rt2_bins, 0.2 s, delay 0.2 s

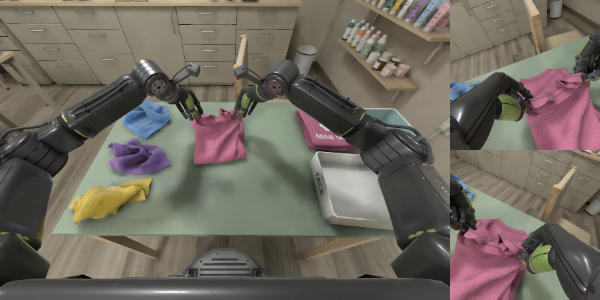R 581 -48 111, -11 36 -93, 99 9 -8, 0, tips 17 46 121, 20 61 126, 3 57 125, -12 52 122, -28 55 109. L 570 96 112, -11 -36 -92, -99 -4 14, 0, tips 18 -50 121, 26 -59 127, 3 -51 124, -13 -49 121, -27 -50 109. Base. Head 0 52. Camera 99 0 520, 61 0 -79, 0 -100 0

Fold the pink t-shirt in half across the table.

0 140 129 119 130 132 125 255 128 128 128 128 128 128 128 128 128 128 128 128 128 128 128 142 129 119 128 132 131 253 128 128 128 128 128 128 128 128 128 128 128 128 128 128 128 128 128 128 128 128
